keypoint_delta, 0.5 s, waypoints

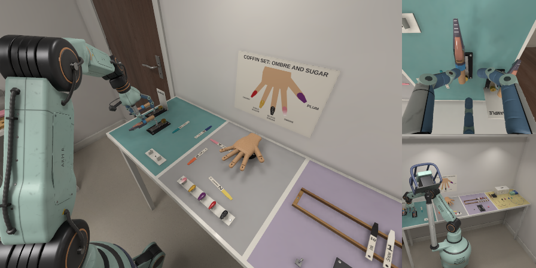R -314 487 719, 19 97 16, -28 -11 95, 60, tips 0 -27 147, 23 13 147, -53 30 146. Base. Camera 1449, -4 66 75, 100 6 0

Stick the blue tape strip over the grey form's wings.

R498508505498502496496500505t500499500i500500500m501500500
